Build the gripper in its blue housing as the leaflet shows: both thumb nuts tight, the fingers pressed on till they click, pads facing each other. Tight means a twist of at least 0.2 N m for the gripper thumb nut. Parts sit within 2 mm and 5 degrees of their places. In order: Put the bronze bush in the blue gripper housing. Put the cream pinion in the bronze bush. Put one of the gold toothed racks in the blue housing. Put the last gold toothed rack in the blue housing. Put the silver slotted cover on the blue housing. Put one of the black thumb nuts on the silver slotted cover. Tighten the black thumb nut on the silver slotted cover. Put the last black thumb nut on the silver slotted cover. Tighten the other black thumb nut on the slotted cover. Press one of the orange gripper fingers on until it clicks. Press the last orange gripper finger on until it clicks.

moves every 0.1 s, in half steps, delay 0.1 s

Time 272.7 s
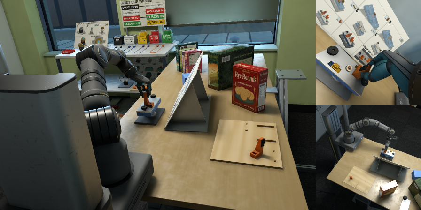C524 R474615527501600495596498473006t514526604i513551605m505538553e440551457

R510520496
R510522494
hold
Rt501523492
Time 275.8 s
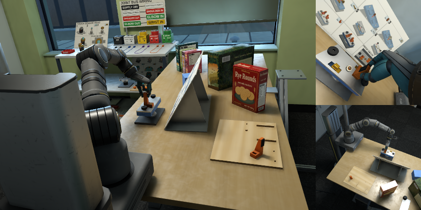C524 R474614527501600495596498472009t513524605i513552606m505538553e440551458

Rt500497500i500502500
Rt500495500i500506500m500499503
R502500499m500498504
Rm500499506
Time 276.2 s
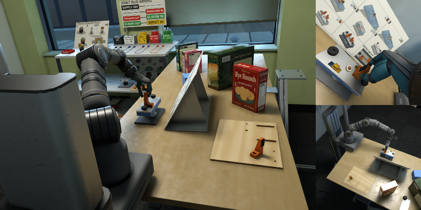C524 R474614527501600495596498472013t513521605i513556606m505538553e440551458

Rm500500505
Rm500501505
Rm500500502
Rm500500502
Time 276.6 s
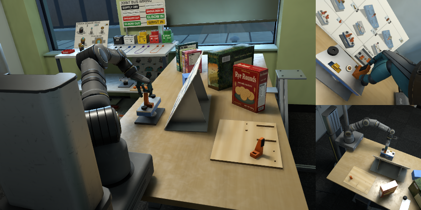C524 R474614527501600495596498472017t513519605i513560605m505536560e440551458

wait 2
R502484499t500498500i500502500
R503466498m500500501
R513432494500496500500
R529402489500494500500
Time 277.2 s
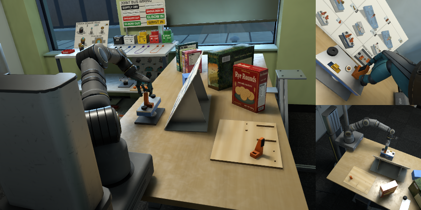C524 R474613527501600495596498472019t513517605i513561606m505536562e440551457

R559382477500488500500
R589372466500482500500
R615372457500478500500
R626374452503476501500
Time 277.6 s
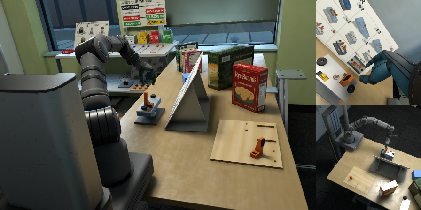C524 R481596524501600495597498478020t513517605i513562606m505536563e443543452

R635382444503474501500
R640392437503472501500
R644408425500470500500
R648428415500468500500
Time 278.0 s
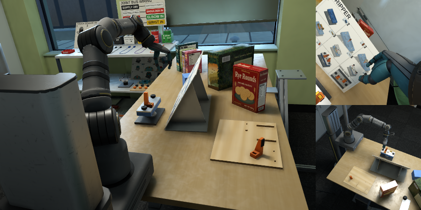C524 R502577516501600496600499491020t513517605i513562606m505536563e450533443

R651450406502468499500
R651470399502468499500
R646496390503468501500
R641522386503468501500
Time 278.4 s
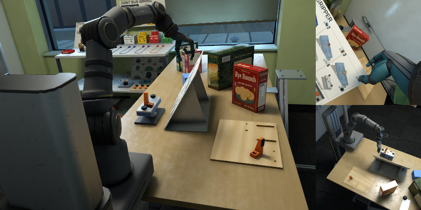C524 R525568502501600497600499509020t513517605i513562606m505536563e457527432

R632548383503468501500
R624568381502468499500
R614584380502470499500
R607594380500472500500
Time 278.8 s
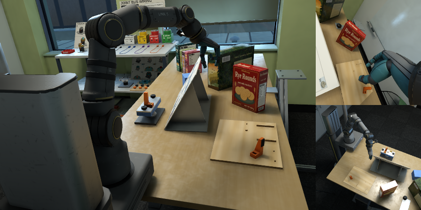C524 R547573484501600498596500527020t513517605i513562606m505536563e463524424

R597602379500472500500
R589608379500474500500
R582614378502474499500
R578618379502474499500
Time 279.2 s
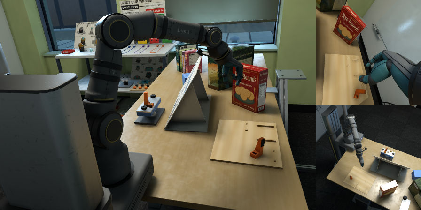C524 R562589465500600499591500541020t513517605i513562606m505536563e470525421

R571618383501476502500
R564612392501478502500
R551602412500482500500
R539590434502486499500
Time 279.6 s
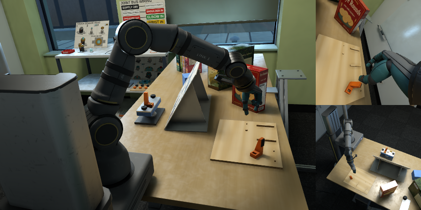C524 R574607447500600499585501553020t513517605i513562606m505536563e483529416

R522572460
R511552479
R503528493
hold
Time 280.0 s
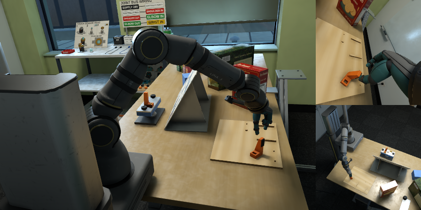C524 R579621438500600500581500558020t513517605i513562606m505536563e493534412

R501504502
hold
hold
hold
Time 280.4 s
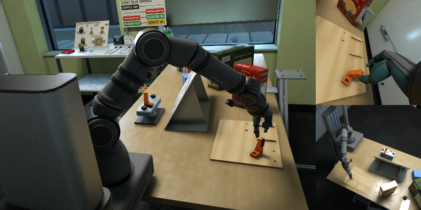C524 R579622438500600500581500558020t513517605i513562606m505536563e493535411

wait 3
R499500503
hold
hold
R499506503500498500500
R501514502
R502526503
R504536502
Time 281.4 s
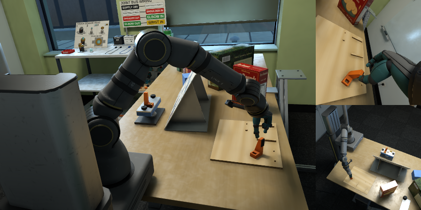C524 R579624438500600500581500559020t513517605i513562606m505536563e494535411

R504542502
R501538502
R500532500
R500520500
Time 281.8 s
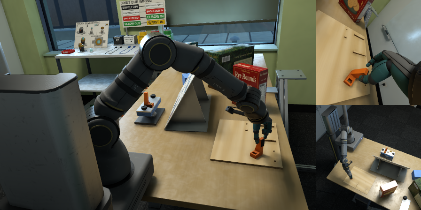C524 R580629438500600500581500559020t513517605i513562606m505536563e496538411

R499512503
hold
hold
R500500500
